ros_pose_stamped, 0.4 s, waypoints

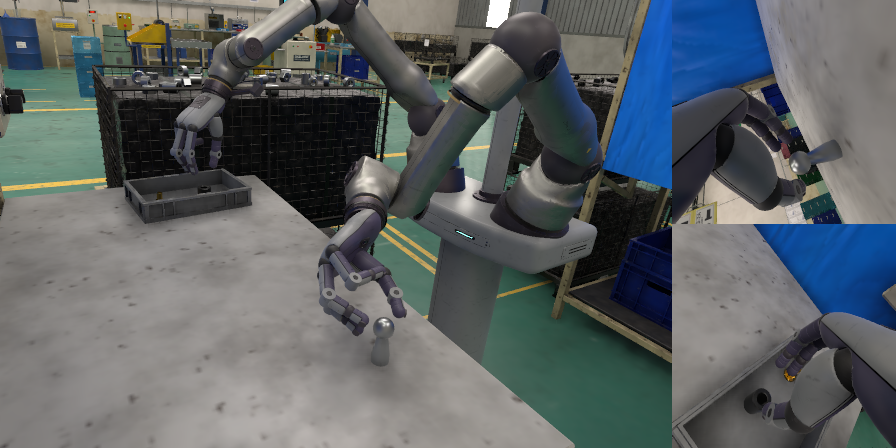R 630 -254 98, 0 0 -100, 91 42 0, 45, tips 16 21 137, 25 82 138, 5 82 138, -11 31 88. L 602 351 66, 1 92 -39, -100 1 0, 46, tips 16 -20 137, 25 -82 138, 6 -82 138, -11 -31 88. Camera 939 746 405, -51 -76 -39, -84 53 6
right_pose: {position: {x: 0.6295, y: -0.2542, z: 0.0981}, orientation: {x: -0.538, y: -0.843, z: 0.001, w: 0.000}}
right_gripper: {position: 0.0451}
right_thumb: {thumb_x: 0.0164, thumb_y: 0.0206, thumb_z: 0.1371}
right_index: {index_x: 0.0253, index_y: 0.0822, index_z: 0.1376}
right_middle: {middle_x: 0.0055, middle_y: 0.0823, middle_z: 0.1375}
right_ring: {ring_x: -0.0109, ring_y: 0.0307, ring_z: 0.0880}
left_pose: {position: {x: 0.6019, y: 0.3514, z: 0.0659}, orientation: {x: -0.588, y: 0.590, z: 0.389, w: 0.394}}
left_gripper: {position: 0.0458}
left_thumb: {thumb_x: 0.0164, thumb_y: -0.0202, thumb_z: 0.1369}
left_index: {index_x: 0.0253, index_y: -0.0825, index_z: 0.1377}
left_middle: {middle_x: 0.0055, middle_y: -0.0824, middle_z: 0.1380}
left_ring: {ring_x: -0.0109, ring_y: -0.0306, ring_z: 0.0876}

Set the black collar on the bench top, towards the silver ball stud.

right_gripper: {position: 0.0449}
right_thumb: {thumb_x: 0.0166, thumb_y: 0.0205, thumb_z: 0.1371}
right_index: {index_x: 0.0251, index_y: 0.0822, index_z: 0.1376}
right_middle: {middle_x: 0.0055, middle_y: 0.0823, middle_z: 0.1374}
right_ring: {ring_x: -0.0109, ring_y: 0.0308, ring_z: 0.0882}
left_pose: {position: {x: 0.5896, y: 0.3404, z: 0.1668}, orientation: {x: -0.626, y: 0.630, z: 0.323, w: 0.327}}
left_gripper: {position: 0.0461}
left_thumb: {thumb_x: 0.0164, thumb_y: -0.0203, thumb_z: 0.1369}
left_index: {index_x: 0.0253, index_y: -0.0826, index_z: 0.1377}
left_middle: {middle_x: 0.0055, middle_y: -0.0825, middle_z: 0.1380}
left_ring: {ring_x: -0.0109, ring_y: -0.0307, ring_z: 0.0878}
